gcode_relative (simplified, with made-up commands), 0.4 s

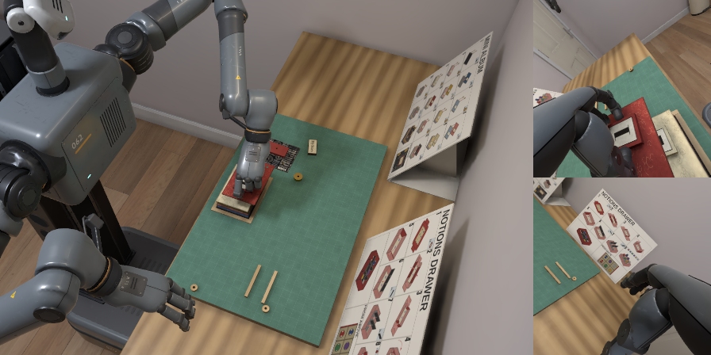R 439 -301 305, -1 1 -100, 97 25 0, 96, tips 17 -13 122, 29 106 123, 6 107 125, -18 107 121. L 429 126 111, 1 0 -100, -19 98 0, 24, tips 17 -19 108, 26 -74 108, 6 -45 63, -13 -42 57. Base. Camera 760 -568 1205, -22 55 -81, 93 38 0

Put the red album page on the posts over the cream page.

T2 G91 G1 X0.2 Y11.7 Z-5.8 A-0.1 B0.0 C0.6 S8.4
